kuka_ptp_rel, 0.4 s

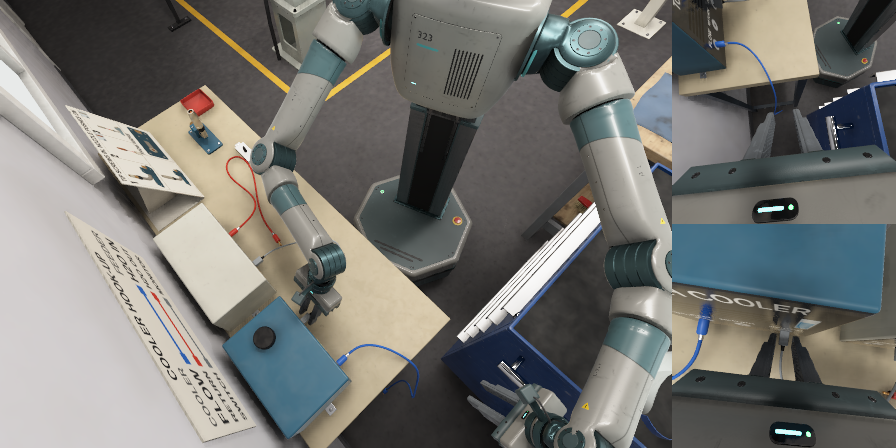R joints 53 18 -67 85 -150 90 78, 712 -104 869, 38 -14 -91, -35 -93 -1, 29. L joints 69 39 -62 54 -87 96 -98, 706 350 981, -15 -40 -91, -94 35 0, 35. Torso joints 822. Base. Camera 819 123 1862, -35 -26 -90, -45 89 -7

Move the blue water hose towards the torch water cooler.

R: PTP_REL {A1 3.35, A2 -0.87, A3 -3.83, A4 2.90, A5 3.24, A6 1.19, A7 1.17}
L: PTP_REL {A1 -0.02, A2 0.09, A3 0.02, A4 0.17, A5 0.03, A6 0.00, A7 0.08}
